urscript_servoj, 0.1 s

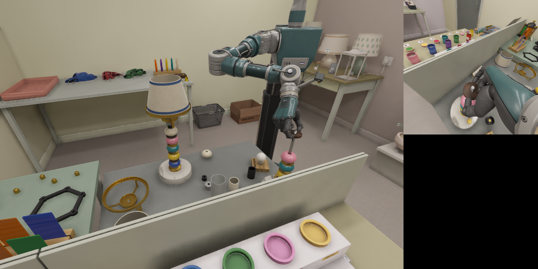R joints 78 43 -87 104 37 -73 117, 640 -104 290, 29 36 -89, 77 -64 -1, 25, tips 17 20 107, 16 75 108, 6 45 63, -10 42 56, -22 42 51. Torso joints 748. Base. Camera 1259 -374 659, -85 -9 -52, -9 100 -1
servoj([1.3650, 0.7536, -1.5134, 1.8073, 0.6525, -1.2744, 2.0485])
rq_move(188)
set_thumb([0.017, 0.020, 0.107])
set_index([0.016, 0.075, 0.108])
set_middle([0.006, 0.045, 0.063])
set_ring([-0.010, 0.042, 0.056])
set_little([-0.022, 0.042, 0.051])
set_torso([0.748])
set_base([0.000, 0.000, 0.0000])

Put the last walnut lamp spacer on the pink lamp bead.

servoj([1.2955, 0.7407, -1.5277, 1.7765, 0.5793, -1.2352, 2.0847])
rq_move(228)
set_thumb([0.018, 0.035, 0.102])
set_index([0.018, 0.059, 0.102])
set_ring([-0.011, 0.042, 0.056])
set_little([-0.021, 0.041, 0.051])
set_base([0.000, 0.000, -0.0004])
